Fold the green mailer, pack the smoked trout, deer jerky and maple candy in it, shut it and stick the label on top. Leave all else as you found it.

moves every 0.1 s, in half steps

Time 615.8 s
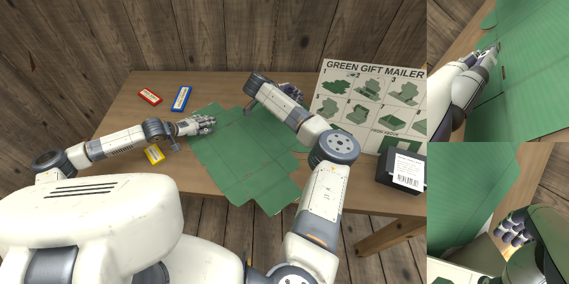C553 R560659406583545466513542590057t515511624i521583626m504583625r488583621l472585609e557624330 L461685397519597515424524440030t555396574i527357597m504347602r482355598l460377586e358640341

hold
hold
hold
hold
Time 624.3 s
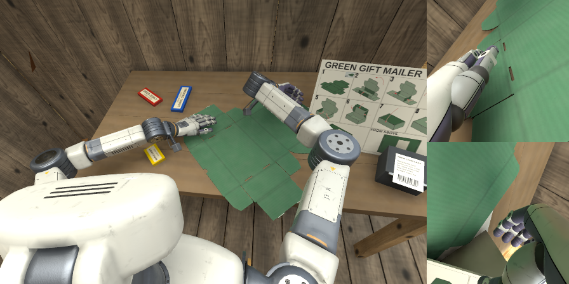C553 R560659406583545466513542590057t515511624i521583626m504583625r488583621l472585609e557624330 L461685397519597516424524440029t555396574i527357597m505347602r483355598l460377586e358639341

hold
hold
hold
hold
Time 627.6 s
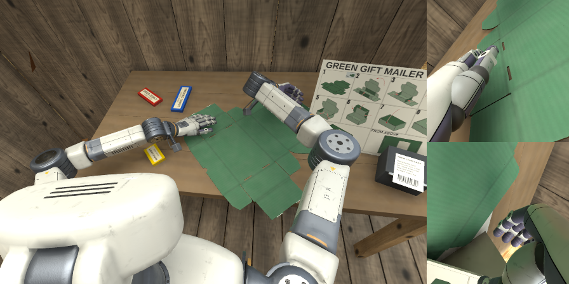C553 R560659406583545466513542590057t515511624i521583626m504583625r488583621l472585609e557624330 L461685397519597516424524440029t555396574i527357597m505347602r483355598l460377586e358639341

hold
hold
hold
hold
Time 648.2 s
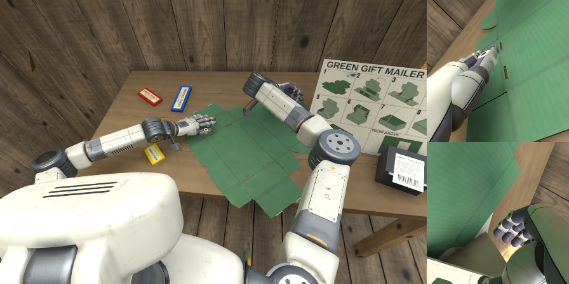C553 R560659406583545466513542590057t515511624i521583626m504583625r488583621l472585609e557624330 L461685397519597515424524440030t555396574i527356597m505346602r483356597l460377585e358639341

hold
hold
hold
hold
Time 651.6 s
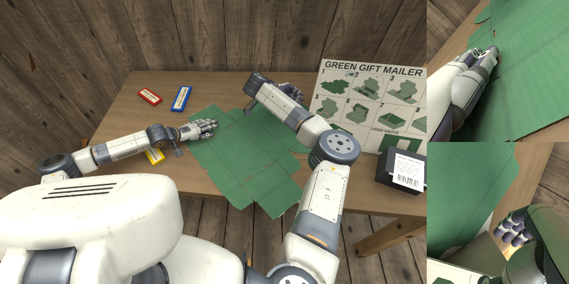C553 R560659406583545466513542590057t515511624i521583626m504583625r488583621l472585609e557624330 L461695399522596517423528442033t555396574i526354593m504342596r482352593l460377585e359645340

L495492482i501504505m501505507r501506507
L498468492i501505505m501506508
L499450497i501505505m500506508r501505506
L500444500i500501502m500503503r500500501
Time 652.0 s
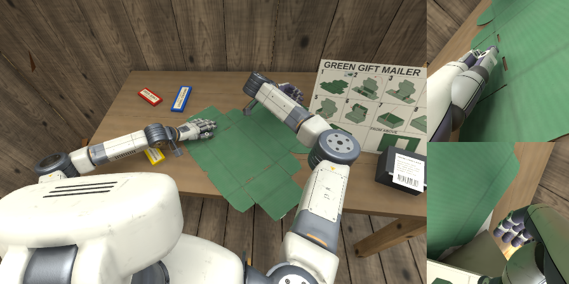C553 R560659406583545466513542590057t515511624i521583626m504583625r488583621l472585609e557624330 L461690397520597516424525440028t555396574i527359598m505348604r483358600l460377585e358643340

L498460499i500499500m500499499r500498498
Li500498498m500498497r500498497
L500498500r500498497
Lr500497496
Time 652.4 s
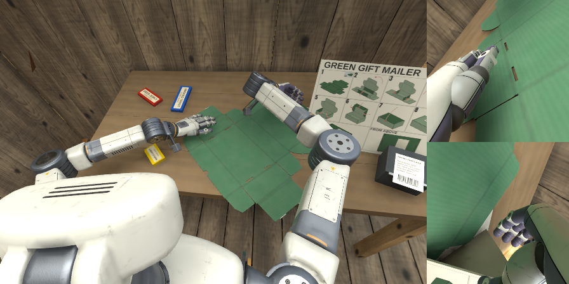C553 R560659406583545466513542590057t515511624i521583626m504583625r488583621l472585609e557624330 L461685397519597515424524440029t555396574i527357597m505347602r483358601l460377585e358640341

Lr500497497
hold
Lr499497496
Lr499498497
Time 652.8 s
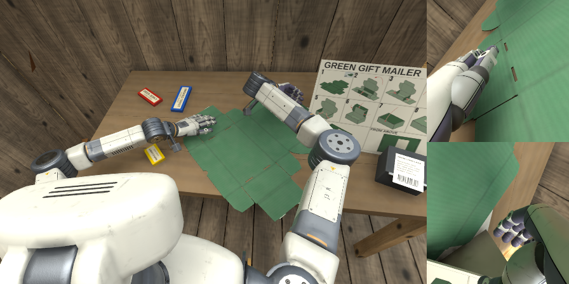C553 R560659406583545466513542590057t515511624i521583626m504583625r488583621l472585609e557624330 L461685397519597515424524440029t555396574i527356597m505347602r483355598l460377585e358640341

Lr500500499
Lr500501501
hold
hold
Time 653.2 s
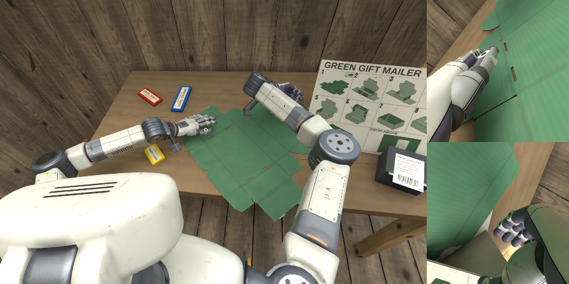C553 R560659406583545466513542590057t515511624i521583626m504583625r488583621l472585609e557624330 L461685397519597515424524440029t555396574i527356597m505347602r482355597l460377585e358640341

hold
hold
hold
hold
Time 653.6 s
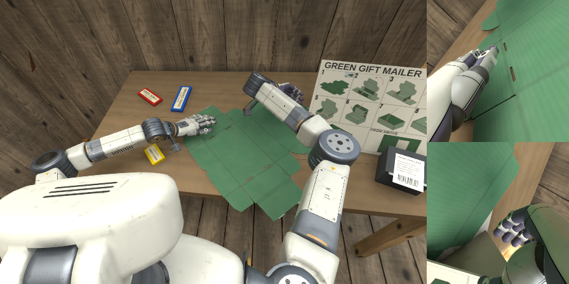C553 R560659406583545466513542590057t515511624i521583626m504583625r488583621l472585609e557624330 L461685397519597515424524440029t555396574i527356597m505347602r482355598l460377585e358640341

hold
hold
hold
hold
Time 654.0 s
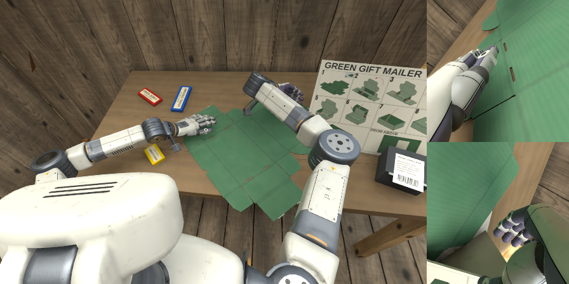C553 R560659406583545466513542590057t515511624i521583626m504583625r488583621l472585609e557624330 L461685397519597515424524440029t555396574i527356597m505347602r482355598l460377585e358640341

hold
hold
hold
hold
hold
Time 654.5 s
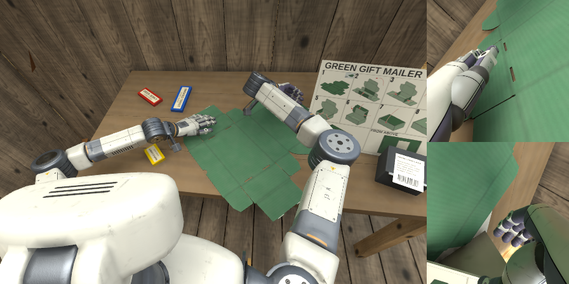C553 R560659406583545466513542590057t515511624i521583626m504583625r488583621l472585609e557624330 L461685397519597515424524440029t555396574i527356597m505347602r482355598l460377585e358640341

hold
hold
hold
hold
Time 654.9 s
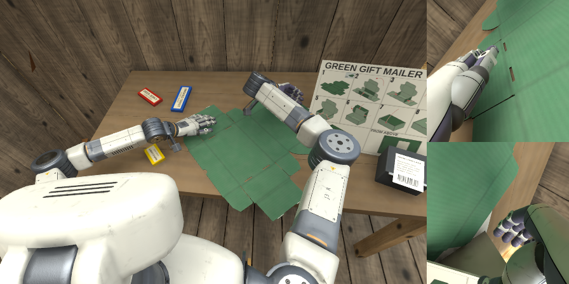C553 R560659406583545466513542590057t515511624i521583626m504583625r488583621l472585609e557624330 L461685397519597515424524440029t555396574i527356597m505347602r482355598l460377585e358640341

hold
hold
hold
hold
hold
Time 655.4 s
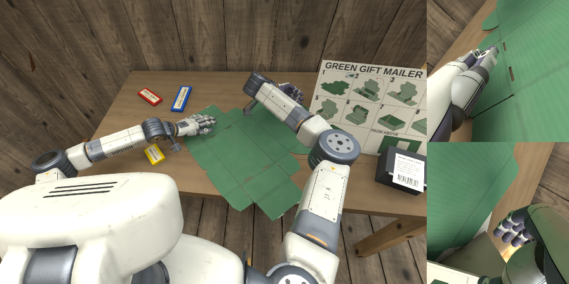C553 R560659406583545466513542590057t515511624i521583626m504583625r488583621l472585609e557624330 L461685397519597515424524440029t555396574i527356597m505347602r482355598l460377585e358640341

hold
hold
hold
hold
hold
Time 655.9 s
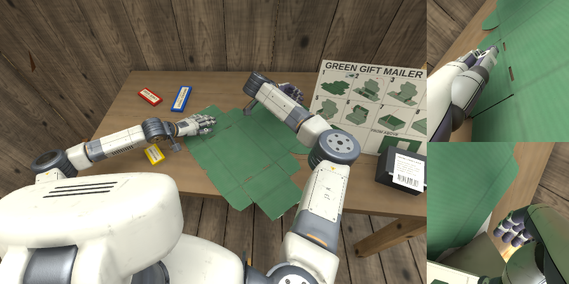C553 R560659406583545466513542590057t515511624i521583626m504583625r488583621l472585609e557624330 L461685397519597515424524440029t555396574i527356597m505347602r482355598l460377585e358640341

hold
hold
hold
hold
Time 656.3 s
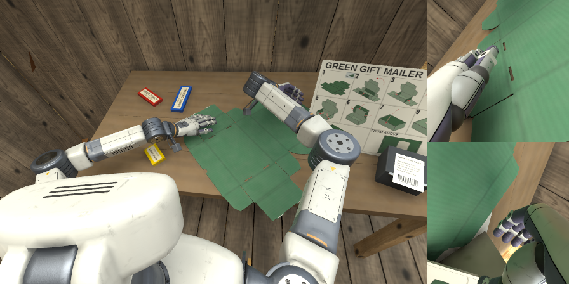C553 R560659406583545466513542590057t515511624i521583626m504583625r488583621l472585609e557624330 L461685397519597515424524440029t555396574i527356597m505347602r482355598l460377585e358640341

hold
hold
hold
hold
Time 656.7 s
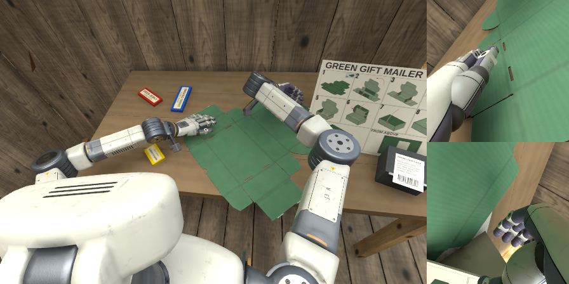C553 R560659406583545466513542590057t515511624i521583626m504583625r488583621l472585609e557624330 L461685397519597515424524440029t555396574i527356597m505347602r482355598l460377585e358640341

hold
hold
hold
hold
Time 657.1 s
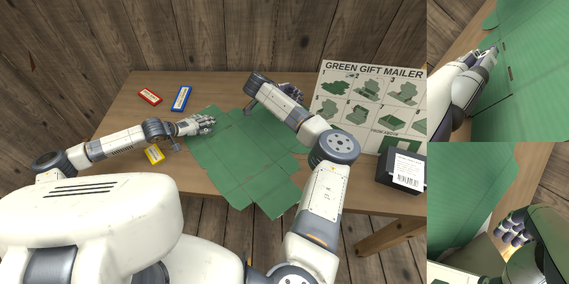C553 R560659406583545466513542590057t515511624i521583626m504583625r488583621l472585609e557624330 L461685397519597515424524440029t555396574i527356597m505347602r482355598l460377585e358640341

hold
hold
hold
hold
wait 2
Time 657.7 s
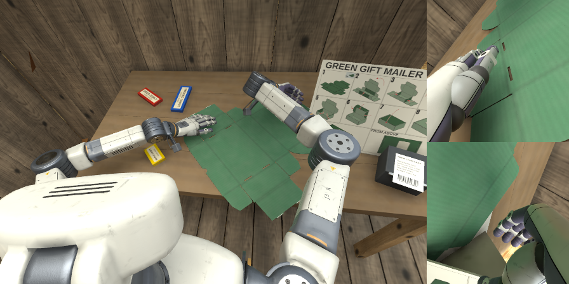C553 R560659406583545466513542590057t515511624i521583626m504583625r488583621l472585609e557624330 L461685397519597515424524440029t555396574i527356597m505347602r482355598l460377585e358640341

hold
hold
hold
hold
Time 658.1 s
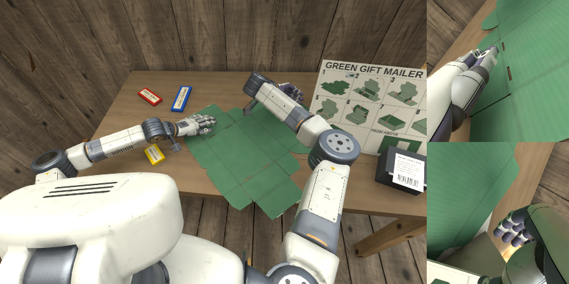C553 R560659406583545466513542590057t515511624i521583626m504583625r488583621l472585609e557624330 L461685397519597515424524440029t555396574i527356597m505347602r482355598l460377585e358640341

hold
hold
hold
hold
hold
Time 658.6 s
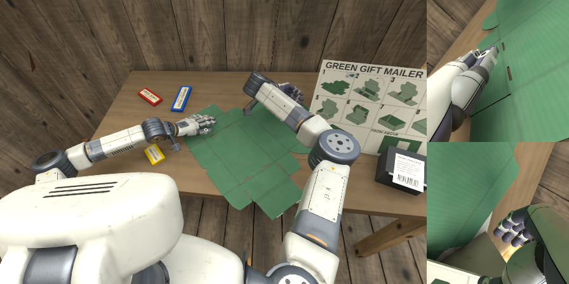C553 R560659406583545466513542590057t515511624i521583626m504583625r488583621l472585609e557624330 L461685397519597515424524440029t555396574i527356597m505347602r482355598l460377585e358640341

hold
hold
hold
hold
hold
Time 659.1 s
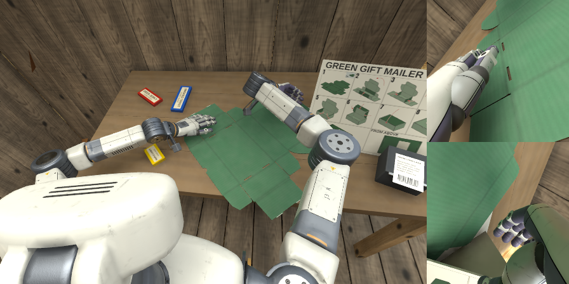C553 R560659406583545466513542590057t515511624i521583626m504583625r488583621l472585609e557624330 L461685397519597515424524440029t555396574i527356597m505347602r482355598l460377585e358640341

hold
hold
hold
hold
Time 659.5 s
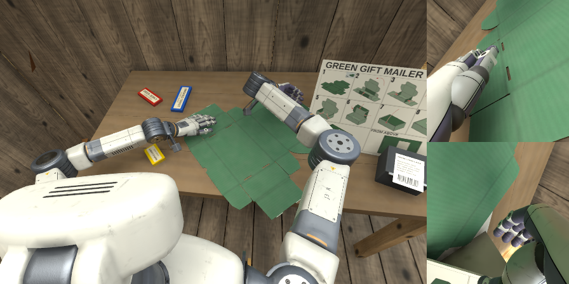C553 R560659406583545466513542590057t515511624i521583626m504583625r488583621l472585609e557624330 L461685397519597515424524440029t555396574i527356597m505347602r482355598l460377585e358640341

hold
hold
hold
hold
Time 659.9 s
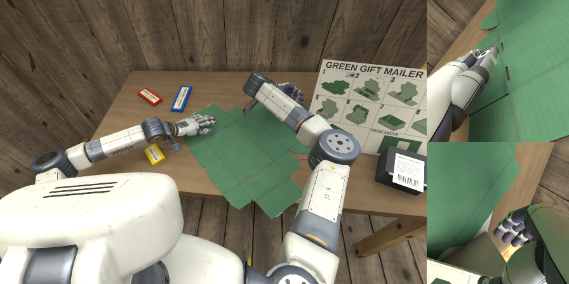C553 R560659406583545466513542590057t515511624i521583626m504583625r488583621l472585609e557624330 L461685397519597515424524440029t555396574i527356597m505347602r482355598l460377585e358640341

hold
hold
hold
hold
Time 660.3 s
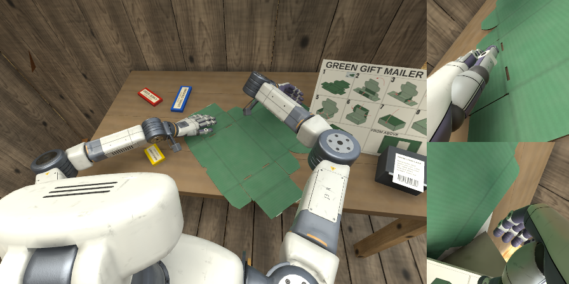C553 R560659406583545466513542590057t515511624i521583626m504583625r488583621l472585609e557624330 L461685397519597515424524440029t555396574i527356597m505347602r482355598l460377585e358640341

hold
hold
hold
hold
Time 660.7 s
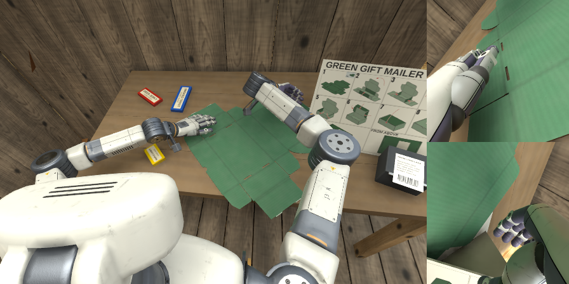C553 R560659406583545466513542590057t515511624i521583626m504583625r488583621l472585609e557624330 L461685397519597515424524440029t555396574i527356597m505347602r482355598l460377585e358640341

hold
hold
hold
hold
